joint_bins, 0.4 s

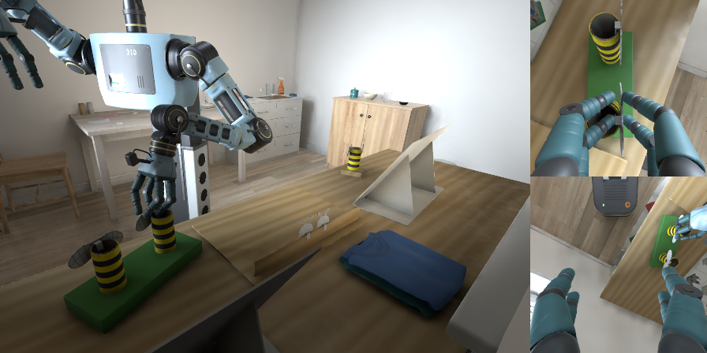R joints 130 1 -114 67 -45 88 147, 474 29 425, 0 0 -100, 0 100 0, 112, tips 19 -66 131, 19 66 131, -19 66 131, -19 -66 131. L joints -14 38 2 134 33 -88 106, 407 283 144, 41 -6 -91, -15 -99 0, 8, tips 19 12 131, 19 -12 131, -19 -12 131, -19 12 132. Torso joints 741. Base. Camera 862 721 478, -87 -30 -39, -33 94 3

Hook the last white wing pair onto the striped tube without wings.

128 128 128 128 128 128 128 255 128 128 128 128 128 128 128 128 128 128 128 128 128 128 128 128 128 128 128 41 128 133 128 128 124 128 128 123 128 128 133 128 128 128 128 128
